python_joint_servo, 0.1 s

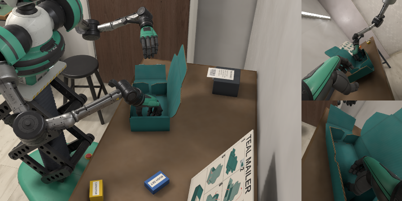R joints 62 33 -62 94 69 -62 -15, 522 -22 17, 1 -1 -100, 42 91 -1, 29, tips 10 22 124, 21 64 124, 4 67 125, -12 69 122, -27 71 109. L joints 0 43 22 115 106 -77 -55, 420 262 123, 21 -46 -86, -37 78 -51, 45, tips 15 -18 124, 21 -78 126, 4 -78 125, -12 -78 122, -28 -80 109. Torso joints 227. Base. Camera 870 -900 861, -27 73 -63, 94 33 -2
right.servo_j([1.088, 0.581, -1.081, 1.642, 1.212, -1.084, -0.267])
right.gripper.move(0.029)
right.move_thumb(0.010, 0.022, 0.124)
right.move_index(0.021, 0.064, 0.124)
right.move_middle(0.004, 0.067, 0.125)
right.move_ring(-0.012, 0.069, 0.122)
right.move_little(-0.027, 0.071, 0.109)
left.servo_j([0.001, 0.753, 0.392, 2.008, 1.844, -1.344, -0.966])
left.gripper.move(0.045)
left.move_thumb(0.015, -0.018, 0.124)
left.move_index(0.021, -0.078, 0.126)
left.move_middle(0.004, -0.078, 0.125)
left.move_ring(-0.012, -0.078, 0.122)
left.move_little(-0.028, -0.080, 0.109)
torso.move(0.227)
base.move(0.000, 0.000, 0.000)

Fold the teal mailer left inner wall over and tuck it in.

right.servo_j([1.069, 0.578, -1.089, 1.625, 1.211, -1.062, -0.281])
right.gripper.move(0.027)
right.move_thumb(0.015, 0.026, 0.124)
right.move_index(0.021, 0.068, 0.125)
right.move_middle(0.004, 0.069, 0.125)
right.move_ring(-0.012, 0.070, 0.122)
left.servo_j([-0.025, 0.712, 0.394, 1.965, 1.850, -1.350, -1.044])
left.gripper.move(0.044)
left.move_thumb(0.015, -0.016, 0.124)
left.move_index(0.021, -0.077, 0.126)
left.move_middle(0.004, -0.076, 0.125)
left.move_little(-0.028, -0.079, 0.109)
